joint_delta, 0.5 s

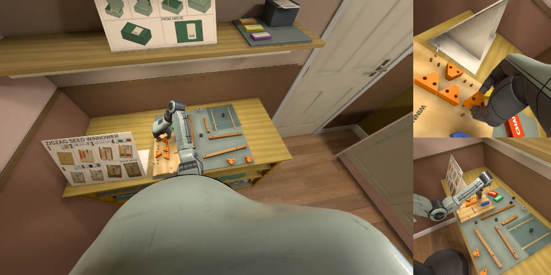R joints 6 29 81 38 -103 -73, 642 66 89, -2 0 -100, 20 98 0, 16, tips 19 32 148, 20 80 150, 8 54 75, -14 51 67. Torso joints 703. Base. Head -20 57. Camera 96 -24 830, 52 -19 -84, -34 -94 0

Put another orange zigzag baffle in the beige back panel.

R499494473495526482485t501512497i501488497m500499501r500499500 B500500500
